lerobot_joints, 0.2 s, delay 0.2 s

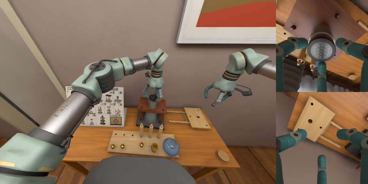R joints 109 57 -104 81 -118 114 75, 527 -428 267, 0 0 -100, -1 100 0, 61, tips 0 -39 146, 33 19 146, -33 19 146. L joints 99 -6 -93 55 -116 112 -5, 560 -80 255, -2 0 -100, 87 -49 -1, 56, tips 0 36 146, 32 -19 146, -30 -17 146. Torso joints 358. Base. Camera 113 1 645, 78 3 -62, 4 -100 0
{"right_j1.pos": 108.6, "right_j2.pos": 57.0, "right_j3.pos": -104.1, "right_j4.pos": 81.0, "right_j5.pos": -118.0, "right_j6.pos": 113.7, "right_j7.pos": 75.0, "right_grip.pos": 43, "right_thumb_x.pos": 0.0, "right_thumb_y.pos": -39.0, "right_thumb_z.pos": 146.2, "right_index_x.pos": 33.4, "right_index_y.pos": 18.9, "right_index_z.pos": 146.2, "right_middle_x.pos": -33.5, "right_middle_y.pos": 19.1, "right_middle_z.pos": 146.2, "left_j1.pos": 99.4, "left_j2.pos": -5.6, "left_j3.pos": -93.2, "left_j4.pos": 55.2, "left_j5.pos": -115.9, "left_j6.pos": 112.3, "left_j7.pos": -5.2, "left_grip.pos": 40, "left_thumb_x.pos": 0.0, "left_thumb_y.pos": 36.5, "left_thumb_z.pos": 146.3, "left_index_x.pos": 31.8, "left_index_y.pos": -18.8, "left_index_z.pos": 146.2, "left_middle_x.pos": -30.4, "left_middle_y.pos": -17.4, "left_middle_z.pos": 146.3, "t1.pos": 358.4, "forward.pos": 0.0, "left.pos": 0.0, "turn_left.pos": 0.0}

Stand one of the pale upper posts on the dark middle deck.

{"right_j1.pos": 108.6, "right_j2.pos": 57.0, "right_j3.pos": -104.1, "right_j4.pos": 81.1, "right_j5.pos": -118.0, "right_j6.pos": 113.7, "right_j7.pos": 75.1, "right_grip.pos": 43, "right_thumb_x.pos": 0.0, "right_thumb_y.pos": -38.5, "right_thumb_z.pos": 146.2, "right_index_x.pos": 33.1, "right_index_y.pos": 18.9, "right_index_z.pos": 146.1, "right_middle_x.pos": -32.9, "right_middle_y.pos": 19.0, "right_middle_z.pos": 146.1, "left_j1.pos": 102.5, "left_j2.pos": 0.4, "left_j3.pos": -88.8, "left_j4.pos": 75.2, "left_j5.pos": -117.4, "left_j6.pos": 114.4, "left_j7.pos": 17.4, "left_grip.pos": 30, "left_thumb_x.pos": 0.0, "left_thumb_y.pos": 29.0, "left_thumb_z.pos": 146.3, "left_index_x.pos": 24.0, "left_index_y.pos": -14.0, "left_index_z.pos": 146.2, "left_middle_x.pos": -23.9, "left_middle_y.pos": -13.7, "left_middle_z.pos": 146.3, "t1.pos": 358.4, "forward.pos": 0.2, "left.pos": 0.1, "turn_left.pos": 0.0}
